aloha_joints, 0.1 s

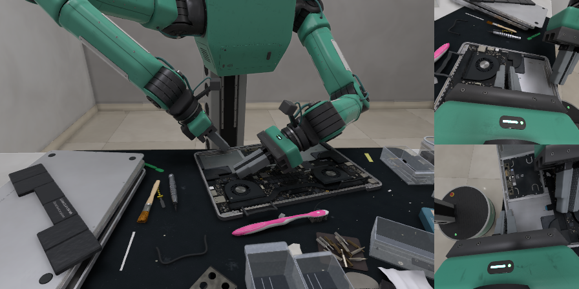R joints -59 122 29 121 -44 26 -72, 466 -224 21, 5 64 -77, 100 -6 1, 4. L joints 50 2 -57 75 -94 55 -49, 589 -228 21, -8 -88 -46, -100 8 2, 9. Torso joints 503. Camera 1037 -436 346, -84 29 -47, 32 95 0
[0.866, 0.040, -1.001, 1.306, -1.642, 0.964, -0.854, 0.08, -1.033, 2.126, 0.506, 2.106, -0.767, 0.445, -1.254, 0.03, 0.503]

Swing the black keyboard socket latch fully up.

[0.876, 0.034, -0.994, 1.286, -1.643, 0.957, -0.862, 0.08, -1.032, 2.127, 0.504, 2.110, -0.765, 0.455, -1.253, 0.00, 0.503]
